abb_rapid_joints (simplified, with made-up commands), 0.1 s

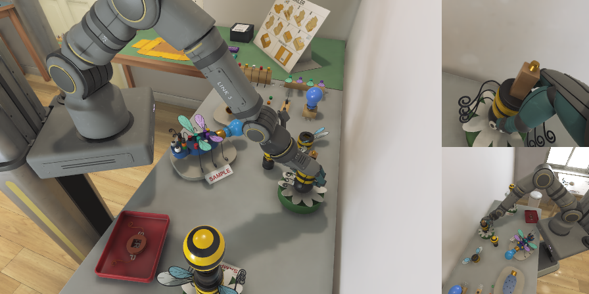R joints 32 44 8 102 7 -8 21, 562 -199 94, 28 25 -93, 66 -75 0, 45, tips 13 9 104, 20 66 105, 5 66 105. Torso joints 576. Base. Camera 286 -567 594, 11 71 -70, 99 -16 -2
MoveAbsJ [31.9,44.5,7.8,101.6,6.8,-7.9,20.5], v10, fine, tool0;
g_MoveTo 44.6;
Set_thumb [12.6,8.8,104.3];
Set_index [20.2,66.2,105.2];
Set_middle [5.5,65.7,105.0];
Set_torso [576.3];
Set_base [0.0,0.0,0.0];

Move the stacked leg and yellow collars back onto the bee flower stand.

MoveAbsJ [32.0,44.8,7.8,101.5,6.7,-8.1,20.5], v20, fine, tool0;
g_MoveTo 30.5;
Set_thumb [12.2,12.2,104.3];
Set_index [20.2,64.6,105.7];
Set_middle [5.5,64.1,105.0];
Set_base [-0.1,0.0,0.0];
